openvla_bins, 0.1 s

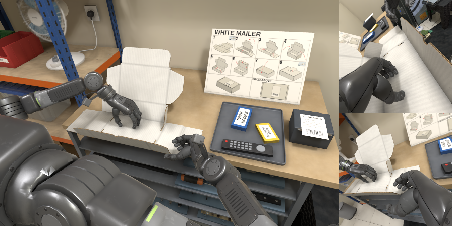R 9 118 730, -79 20 58, 40 -55 73, 51, tips 15 14 124, 21 80 125, 4 80 125, -13 80 122, -28 83 109. L -174 49 931, 8 78 62, -97 -9 24, 47, tips 16 -13 124, 21 -76 125, 4 -76 125, -12 -78 121, -27 -80 109. Base. Camera 1470, -7 -78 -62

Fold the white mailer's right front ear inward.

124 136 121 131 127 135 137 128 128 128 128 128 128 128 128 128 128 128 128 128 128 128 128 128 128 128 128 128 86 128 128 128 128 126 129 128 128 128 128 128 128 128 128 128 128 128 128
